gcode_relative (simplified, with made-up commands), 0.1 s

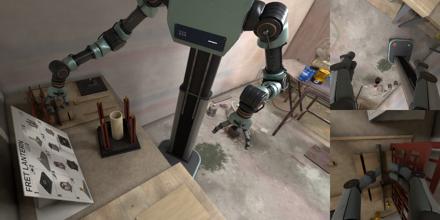R 480 -587 943, 25 -16 -95, 81 -50 30, 18, tips 0 -18 145, 12 17 146, -12 17 147. L 269 286 1056, 0 0 -100, 0 -100 0, 126, tips 0 75 145, 12 -74 147, -12 -74 147. Base. Camera 909 208 1669, -69 -28 -67, -46 88 11

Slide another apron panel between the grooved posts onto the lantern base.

T1 G91 G1 X-0.3 Y0.2 Z-3.1 A0.0 B0.0 C0.0 S18.3
